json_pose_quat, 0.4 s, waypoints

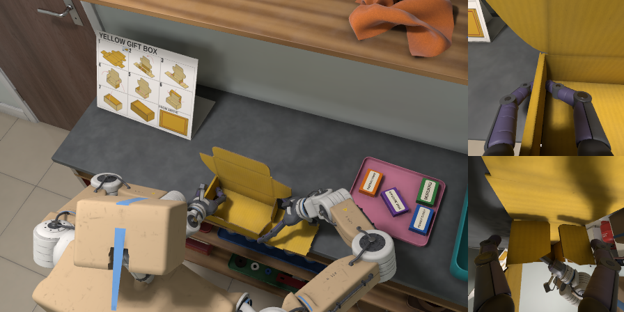R 425 -91 35, -9 73 -67, -99 -10 3, 126, tips 0 -82 141, 0 83 141. L 461 104 27, 84 6 -53, 7 -100 0, 3, tips 0 5 142, 0 -15 147. Base. Camera -177 -414 1397, 47 31 -83, 40 -91 -11
{"right": {"position": [0.425, -0.091, 0.035], "rotation": [0.261, -0.676, 0.616, 0.308], "gripper": 0.126, "thumb": [0.000, -0.082, 0.141], "index": [0.000, 0.083, 0.141]}, "left": {"position": [0.461, 0.104, 0.027], "rotation": [0.016, -0.875, -0.029, -0.483], "gripper": 0.003, "thumb": [0.000, 0.005, 0.142], "index": [0.000, -0.015, 0.147]}, "base": [0.000, 0.000, 0.000]}

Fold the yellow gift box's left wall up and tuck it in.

{"right": {"position": [0.421, -0.089, 0.034], "rotation": [0.285, -0.653, 0.630, 0.308], "index": [0.000, 0.082, 0.141]}, "left": {"position": [0.460, 0.104, 0.023], "rotation": [0.014, -0.876, -0.029, -0.482], "gripper": 0.000, "thumb": [0.000, -0.010, 0.134], "index": [0.000, 0.010, 0.136]}}
